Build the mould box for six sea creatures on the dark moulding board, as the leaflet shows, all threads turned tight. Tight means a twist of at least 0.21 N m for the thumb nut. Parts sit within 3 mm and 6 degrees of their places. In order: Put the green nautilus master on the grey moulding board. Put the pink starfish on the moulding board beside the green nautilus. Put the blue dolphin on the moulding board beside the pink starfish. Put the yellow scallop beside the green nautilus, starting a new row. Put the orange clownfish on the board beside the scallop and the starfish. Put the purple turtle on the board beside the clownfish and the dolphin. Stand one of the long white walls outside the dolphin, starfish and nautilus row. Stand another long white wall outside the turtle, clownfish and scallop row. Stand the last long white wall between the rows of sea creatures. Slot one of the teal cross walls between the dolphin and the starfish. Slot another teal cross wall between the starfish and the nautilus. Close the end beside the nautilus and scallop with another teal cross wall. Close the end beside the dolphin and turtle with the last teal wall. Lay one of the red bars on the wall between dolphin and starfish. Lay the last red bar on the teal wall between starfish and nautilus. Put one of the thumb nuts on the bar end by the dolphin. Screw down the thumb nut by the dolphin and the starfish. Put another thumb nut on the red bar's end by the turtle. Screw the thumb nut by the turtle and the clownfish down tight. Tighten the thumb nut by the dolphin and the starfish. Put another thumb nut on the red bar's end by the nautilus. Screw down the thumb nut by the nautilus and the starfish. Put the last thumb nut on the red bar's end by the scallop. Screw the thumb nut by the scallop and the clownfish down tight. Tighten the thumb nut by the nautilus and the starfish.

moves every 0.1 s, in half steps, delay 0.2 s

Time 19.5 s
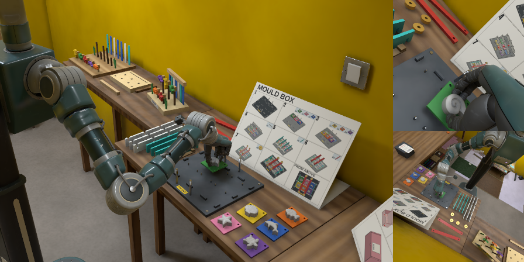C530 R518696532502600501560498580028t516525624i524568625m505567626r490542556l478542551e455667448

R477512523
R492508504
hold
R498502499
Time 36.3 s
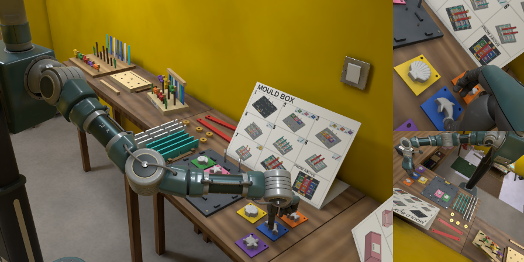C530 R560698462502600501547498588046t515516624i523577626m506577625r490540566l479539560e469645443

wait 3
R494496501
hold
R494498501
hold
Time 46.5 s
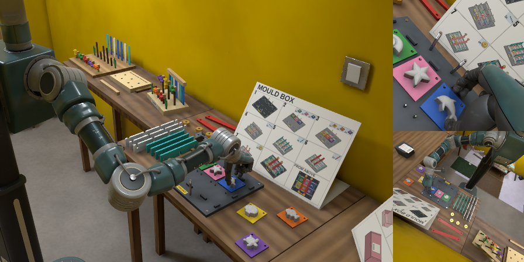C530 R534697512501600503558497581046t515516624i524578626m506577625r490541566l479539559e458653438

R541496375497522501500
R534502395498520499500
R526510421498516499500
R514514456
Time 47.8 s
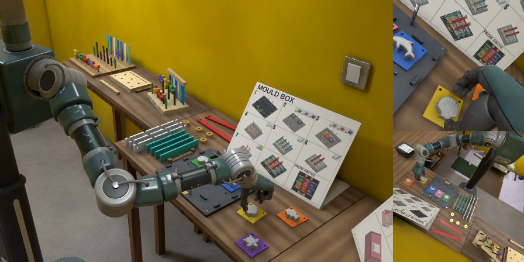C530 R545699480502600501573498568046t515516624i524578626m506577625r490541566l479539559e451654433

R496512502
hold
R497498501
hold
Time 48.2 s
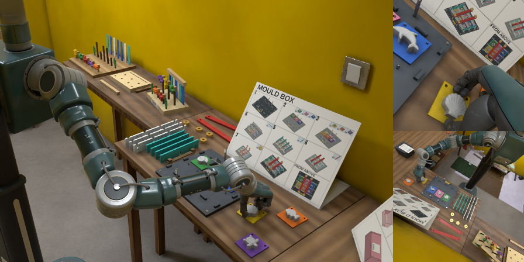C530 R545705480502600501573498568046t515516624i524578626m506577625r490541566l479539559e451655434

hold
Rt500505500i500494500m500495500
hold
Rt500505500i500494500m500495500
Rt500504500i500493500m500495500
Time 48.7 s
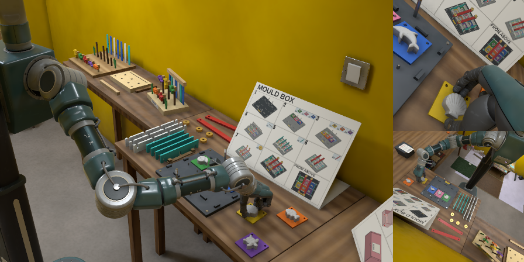C530 R545705480502600501573498568042t515518624i524575626m506575625r490541566l479539559e451655434

Rt501500500i500493500m500495500
Rt500502499i500497499m500499499
Rt501510498i499496498m500497498r500500499l500501499
Rt501518497i499494498m500496498r500500497l501500497
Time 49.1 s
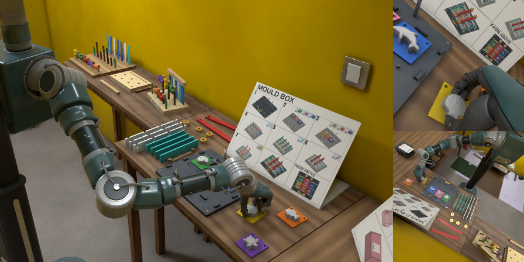C530 R545705480502600501573498568036t515519625i524569626m506570626r490541566l479539559e451655434

Rt502519496i499492498m500493498
Ri499491498r500500497l501500497
Ri498490498m499492498r500500497l501500497
hold
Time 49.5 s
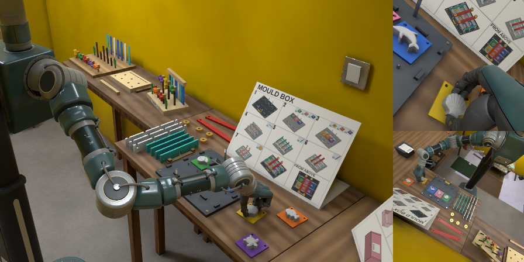C530 R545705480502600501573498568033t515522624i524570625m507571625r490541563l479539557e451655434

Rr500500497l500500498
R497494501
R497474501r500501497l500501498
R494452505
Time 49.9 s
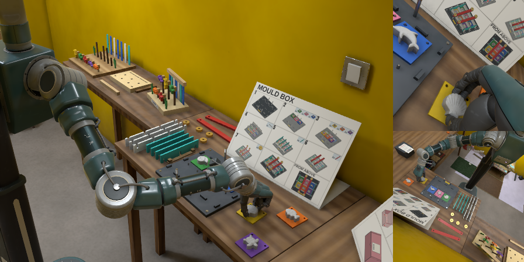C530 R545705480502600501573498568033t515522624i523570626m506570625r490540560l479539554e451655434

R471440528500502500500
R441444557500504500500t501517497r499501498l500501499
R417466581500504500500e474504485
R406486593500504500500
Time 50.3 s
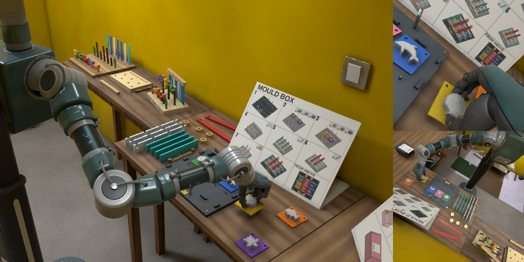C530 R542696483502600501574498567033t515522624i523570626m506570625r490541558l479540552e450654432

R401504597500506500500t501517496r500501499l500501499
R402506600500506500500
R400504601
R400504601502504501500
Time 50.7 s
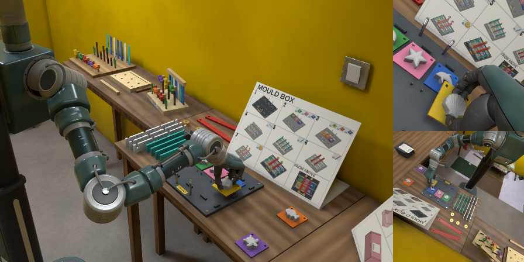C530 R524694502502600500576498565033t515522624i523570626m506570625r490542556l478541551e444656430

R400504598502506501500
R402506595
R417508581500504500500
R437514563
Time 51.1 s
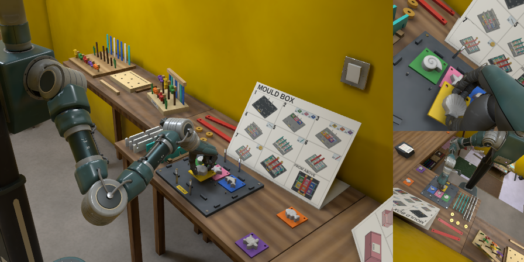C530 R504696522502600501578498562033t515522624i523570626m506570625r490543556l478542551e443662434

R465516536
R485514514
R497508501
hold
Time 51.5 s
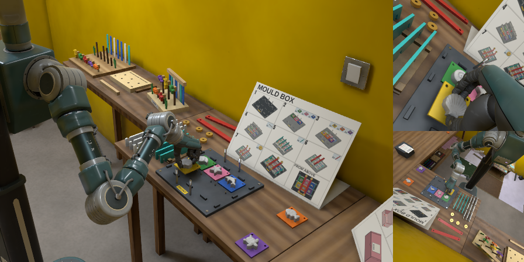C530 R493698533502600500579498561033t515522624i523570626m506570625r490543556l478542551e444669441

hold
hold
R497504501499498502500
R498508499
R498508499
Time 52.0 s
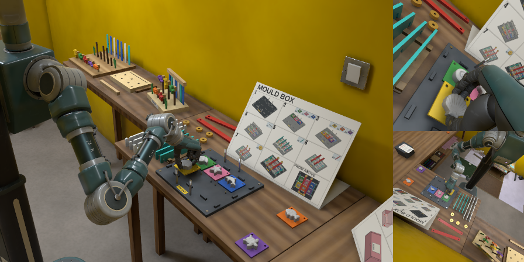C530 R493699532502600501579498561033t515522624i523570626m506570625r490543556l478542551e444669441

R497508501t500517496
R497506501
R497506501
R496504499
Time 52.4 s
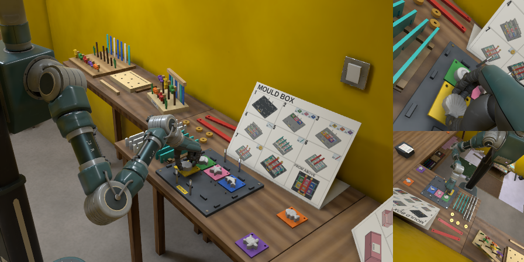C530 R493701532501600500579499562033t514522624i523570626m506570625r490543556l478542551e443669441

R494504501
R494504501
R497506501
R497504501500498500500
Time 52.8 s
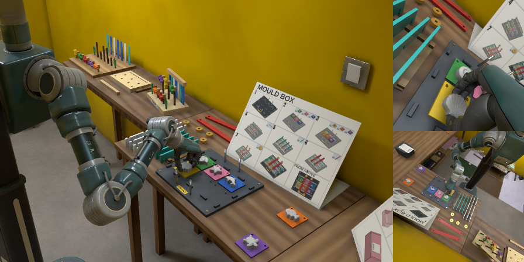C530 R493702532501600500579499562033t514522624i523570626m506570625r490543556l478542551e443669441

hold
hold
Rt501513497i500492498m500494498
Rt500504499i500497499m500498499
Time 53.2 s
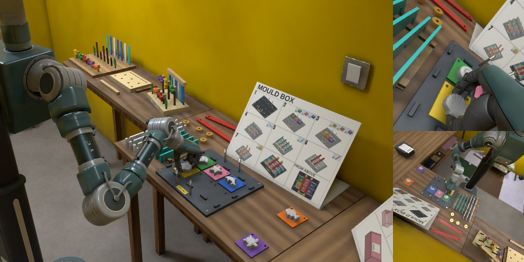C530 R493703532501600500578499562034t514521624i524571626m506571625r490543556l478542551e442670441

Rt500499500i500501500m500501500
Rt500499500i499501500m500501500
Rt500498500i500502500m500502500
Rt500498500i500502500m500502500
Rt500495500i500507500m500506500r500499501l500499501
Ri500508500r500497503
Rt501497500r500498506l500499504
Ri500504500m501501500l500499503
Rt501500500l501499506
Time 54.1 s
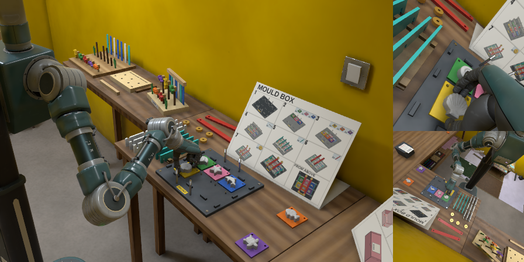C530 R493703532501600500578499562045t514516624i523577626m506577625r490541557l478541551e442670441

Rr500500502
Ri501500500r500500502l501499504
Rr500500502l500500502
Ri501499500r500500502
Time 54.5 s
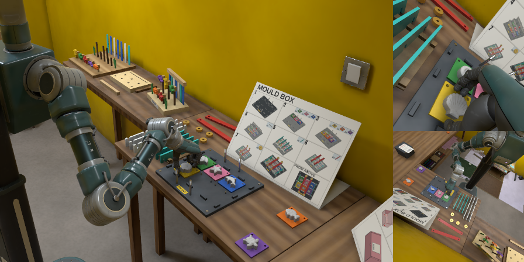C530 R493703532501600500578499562048t515515624i523580625m506578625r490540562l479540557e442670441

Rr500500502l500500501
Ri500498500r500500502
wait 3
R497480501i499499499
R497462501e519484496
R499464502i500499500
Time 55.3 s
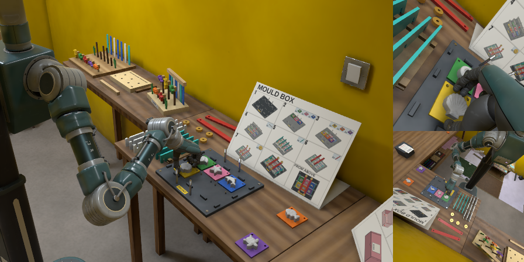C530 R493703532501600500578499562048t515516624i524578625m507578625r490540566l479539560e442670441

Ri500500501
hold
hold
R506480495500502500500t500505500i500496500m500495500
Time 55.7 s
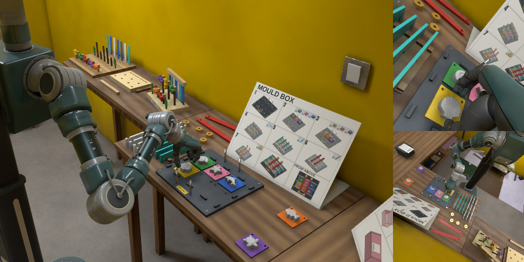C530 R493698533501600500578499562047t515516624i524578626m507578625r490540566l479539560e445668441

R519462487i500497500m500498500r500500499
R551464465500506500500t500501500m500498500r500501500
R580484444500508500500t500502500i500498500m500499500r500501500
R602498430500512500500t501508499i500495499m500495499r500500499l500500499
R607504426500512500500t500502500i500498500m500499500r500499500l501500500
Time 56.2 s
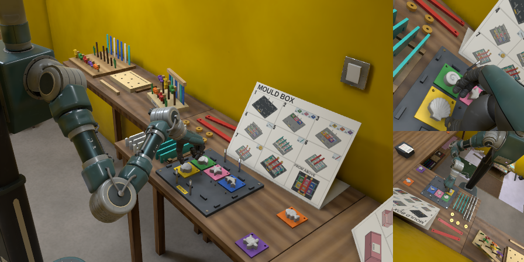C530 R497692530501600500579499561041t515519624i524575626m507575625r490540566l479539560e447665440

R607506426498512499500i500501500m500499500
R605506427498512499500i500502500r500500501
R606504428499512497500t500498500
R606504428501512498500t500499500
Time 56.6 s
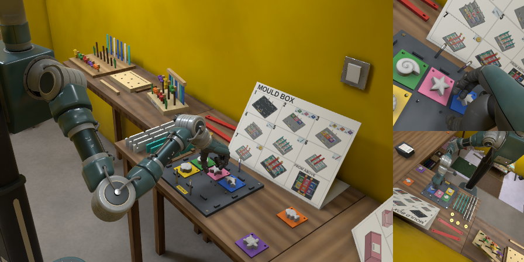C530 R519693515500600500584500554035t515522624i524572625m507573625r490540566l479539559e448661437

R606504428501512498500
R605506429500512500500
R606504428498512499500
R606504428499510497500
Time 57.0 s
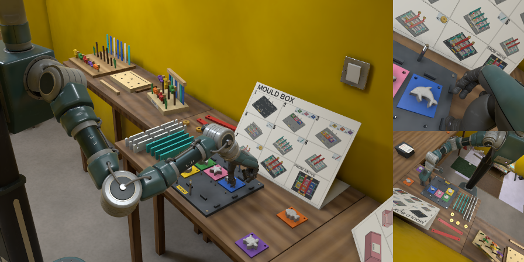C530 R541694500501600501588499547037t515521624i524573625m507573625r490540566l479539560e454658438

R605504429499510497500
R600506433499512497500
R583508443498510499500
R560514459498506499500
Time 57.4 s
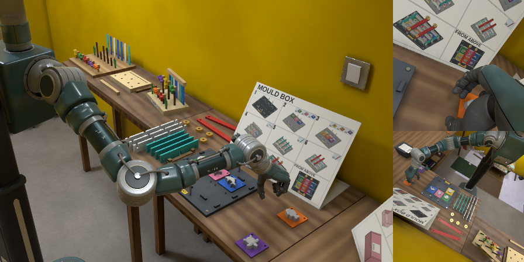C530 R562695486501600501591499541037t515521624i524573625m507573625r490540566l479539560e464652443

R530514477
R507512493499502497500
hold
R494502501
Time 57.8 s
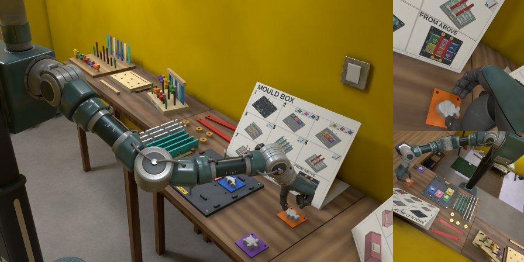C530 R576697476501600501593499536037t515521624i524573625m507573625r490540566l479539560e472648450

Rm500501500
hold
hold
hold
hold
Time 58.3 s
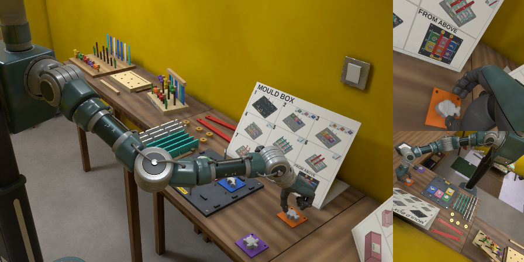C530 R576699476502600501594498535038t515521624i524573625m507574625r490540566l479539560e472648450

R493496500e502492497
Re504492498
R496494499
hold
R496498499
hold
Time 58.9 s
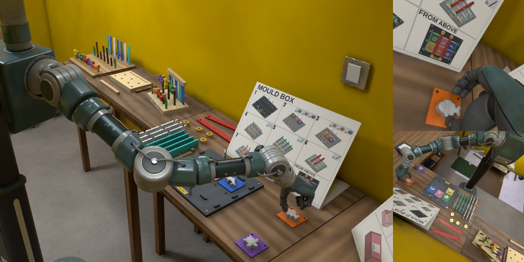C530 R576698476502600501594498535038t515521624i524573625m507574625r490540566l479539560e472647449

R496508499
R496524499
R494534498
R496528499
R496516499
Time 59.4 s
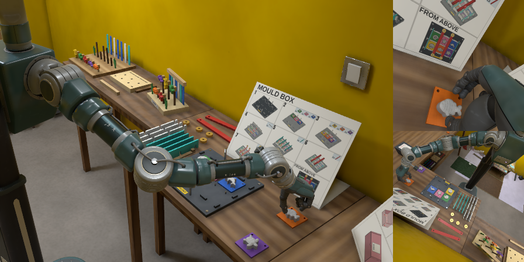C530 R576700476502600501594498535038t515521624i524573625m507574625r490540566l479539560e472648450

R496506499500500500500
hold
hold
hold
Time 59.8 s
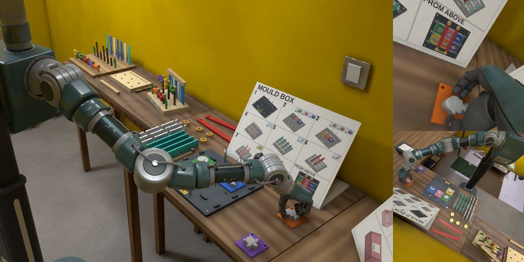C530 R576705476502600501594498535038t515521624i524573625m507574625r490540566l479539560e472650451

Rt500505500i500496500m500495500
hold
Ri500496500m500495500
Rt500504500i500496500m500495500
Rt500504500i500496500m500495500
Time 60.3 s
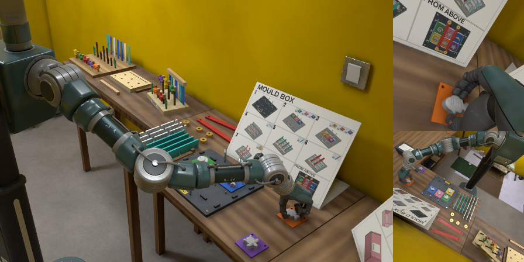C530 R576705476502600501594498535030t515524624i524570625m507569625r490540566l479539560e472650451

Rt500499500i500496500m500495500
Rt500503499i500499499m500499499
Rt501511497i499497499m500497498r500500498l500500498
Rt501518495i499495498m499495497r500500497
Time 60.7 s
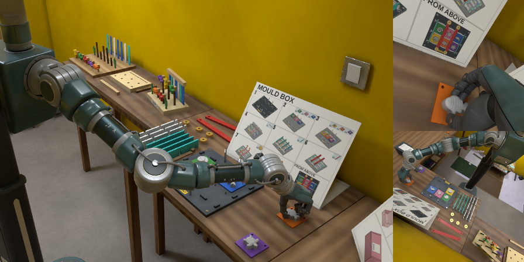C530 R576705476502600501594498535027t515524625i524566625m507566626r490540566l479539560e472650451

Rt501518495i499493498m499493497l500500497
Rt501516496m499492497r500500497
Ri499492498r500500497l501500497
Rr500500497
Rr500500497l500501498
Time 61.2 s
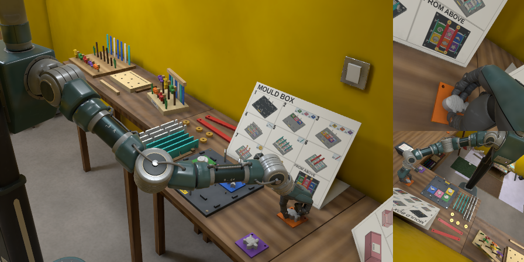C530 R576705476502600501594498535024t515528624i523567625m506566625r490540563l479539557e472650451

Rr500500497l500500498
R494494501
R491478503r500501498l500501498
R483462507
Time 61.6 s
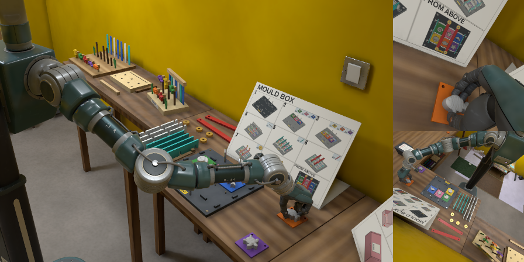C530 R576705476502600501594498535024t515528624i523567625m506566625r490540559l479540554e472650451

R452454523
R418456541r499501499l500501499
R394462555500498500500
R387468560
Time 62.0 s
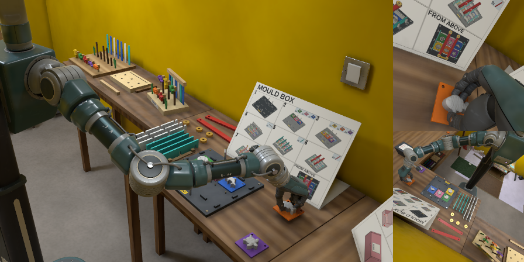C530 R570698479502600500593498535024t515528624i523567625m506566625r490541557l479541552e469649447

R388474563502498501500r500501499
R389478564502498501500
R387484565501496503500
R386490567
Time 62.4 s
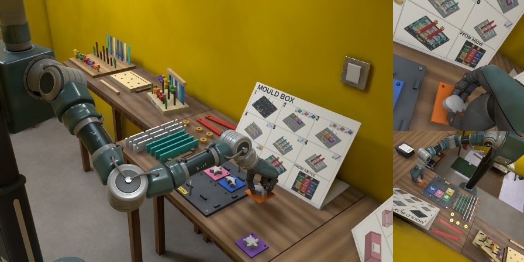C530 R549692491502600501593498537024t515528624i523567625m506566625r490542556l478542551e457653437

R386500567
R386510567502498501500
R387518565502496501500
R392522561
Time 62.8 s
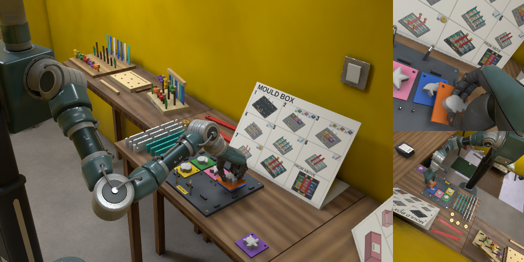C530 R526692504501600500592499538024t515528624i523567625m506566625r490542556l478542551e448659435

R411524550
R435526538
R465522522
R487514508500498500500
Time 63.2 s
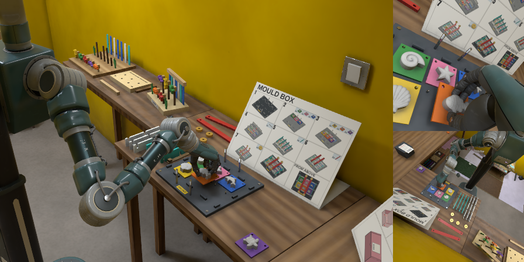C530 R507696516501600501592499540024t515528624i523567625m506566625r490542556l478542551e441665436

R497506501
hold
hold
R499498502
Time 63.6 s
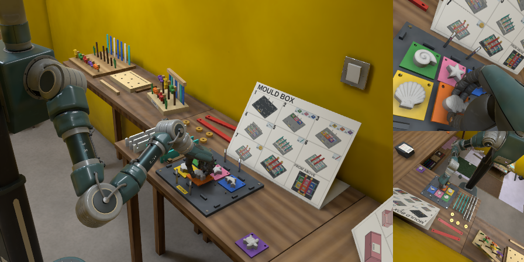C530 R504699517501600501592499540024t515528624i523567625m506566625r490542556l478542551e439667436

hold
hold
R500500500502500501500
R500502500
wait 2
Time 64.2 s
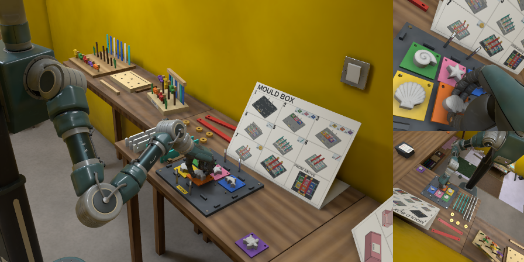C530 R504699517500600502592499540024t515528624i523567625m506566625r490542556l478542551e439667437

hold
hold
hold
R499500502
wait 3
R500502500
R500506500
R499508502
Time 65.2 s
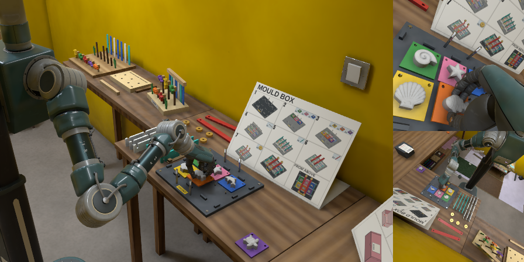C530 R505700517500600502591499540024t515528624i523567625m506566625r490542556l478542551e439667437

R499506502t500515496m501493498r500501499
R499506502
R497506501
R496506499
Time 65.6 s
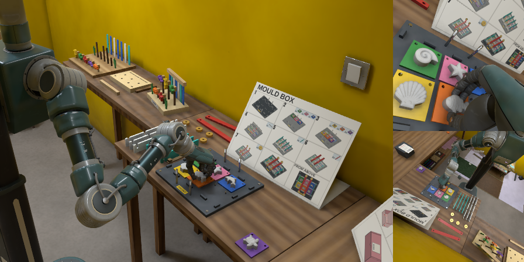C530 R505701517500600502591499540024t515527624i523567625m506566625r490543556l478542551e439667437

R494506501
R494504501
R496504502
R496502502500498500500
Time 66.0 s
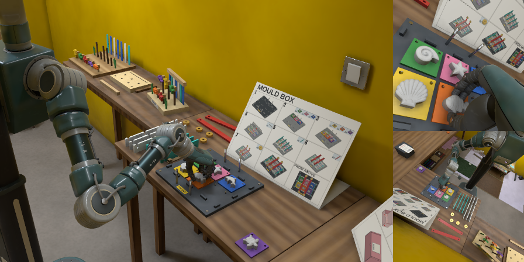C530 R504703517501600502592499540024t514527624i523567625m507566625r490543556l478542551e438668437

hold
R497500501
hold
hold
Rt501508498i499496499m500496499
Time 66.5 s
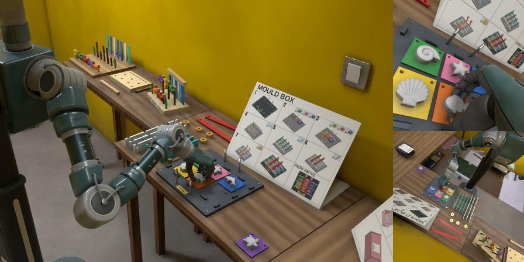C530 R504703517501600502591499541024t515527624i523567625m507566625r490543556l478542551e437668437

Rt500499500i500499500m500499500
Ri500501500m500501500
Rt500499500i500502500m500502500
Rt500498500i500502500m500502500
Rt500497500i500503500m500503500
R499500502t500495500i500504500m500506500r500499504l500499502
Ri500503500m500506500r500499503l500498505
Rm500506500r500498507l500499504
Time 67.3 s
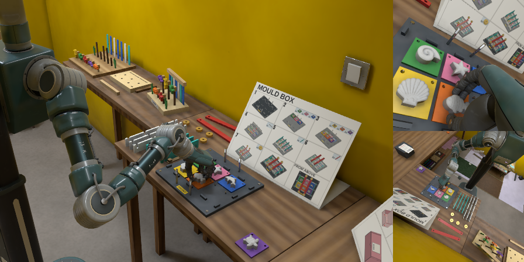C530 R504703517500600502591499541031t515524624i523570625m507569625r490543556l478542551e437668437

Rr500499504
Rt501498500m499503500l500500502
Rt501498501m499501501r500500502
hold
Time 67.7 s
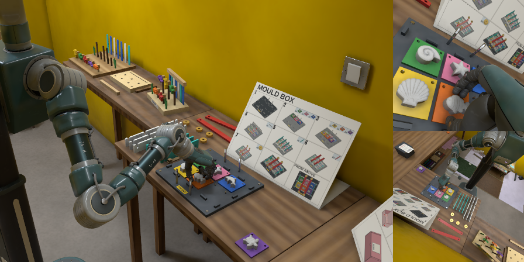C530 R504703517500600502591499541039t515520624i523573625m506576625r490541562l478540556e438668437

Rt500503500i500499500r500499503l501499503
Rt500509499i500497500m500496499r500500501l501500501
R497498501t500511498i500496500m500495499r500500498l501500499
R498478499t500505499i500498500m500497499r500500498
R503458492t500496500i500503500m500501500r500500501l500500501
R522452462t500490501i500505500m501504501
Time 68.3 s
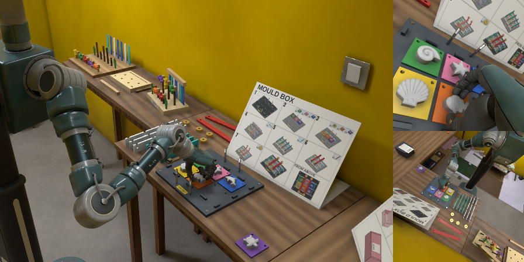C530 R504703517500600502591499541030t515526624i523570625m506573625r490541564l479540558e438668437

R539464427500502500500i500505500
R552480400500504500500r500500502l500500501
R555494392m500501500r500500501
R558502389498502499500
